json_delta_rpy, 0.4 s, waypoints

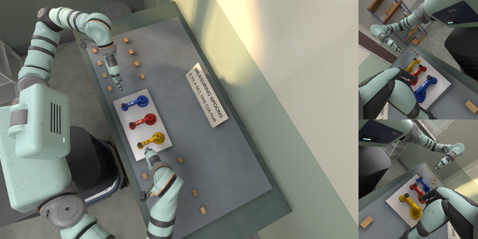R 470 -185 149, 0 0 -100, 1 100 0, 61, tips 13 -11 103, 13 89 104, 5 36 62. L 466 186 147, 0 0 -100, 0 100 0, 60, tips 12 10 103, 13 -89 104, 6 -36 62. Base. Camera 478 -265 898, 19 24 -95, 90 -42 8

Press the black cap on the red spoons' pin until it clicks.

{"right": {"position": {"x": 0.1, "y": -0.1, "z": -0.2}, "rotation": {"roll": -0.1, "pitch": 0.0, "yaw": 0.0}, "thumb": {"thumb_x": 0.0, "thumb_y": -0.2, "thumb_z": -0.3}, "index": {"index_x": 0.0, "index_y": 0.2, "index_z": 0.0}, "middle": {"middle_x": 0.0, "middle_y": 0.0, "middle_z": 0.1}}, "left": {"position": {"x": 1.8, "y": 9.1, "z": 2.7}, "rotation": {"roll": 0.4, "pitch": 0.1, "yaw": 0.0}, "thumb": {"thumb_x": 0.1, "thumb_y": 0.3, "thumb_z": -0.1}, "index": {"index_x": 0.1, "index_y": -0.2, "index_z": -0.1}, "middle": {"middle_x": 0.0, "middle_y": -0.7, "middle_z": -0.4}}, "base": {"forward": 0.0, "left": -0.1, "turn_left": 0.0}}
